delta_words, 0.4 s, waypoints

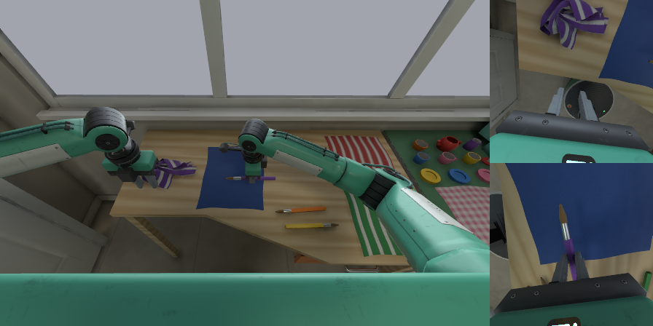R 27 589 391, 1 100 0, 0 0 100, 15. L -282 484 300, 0 100 0, 100 0 0, 30. Base. Head 0 52. Camera 1395, 0 79 61, 100 0 0

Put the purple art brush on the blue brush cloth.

R left 44 down 16 away 6 tipaway 0 close 3 L right 0 tipaway 0 B500500500
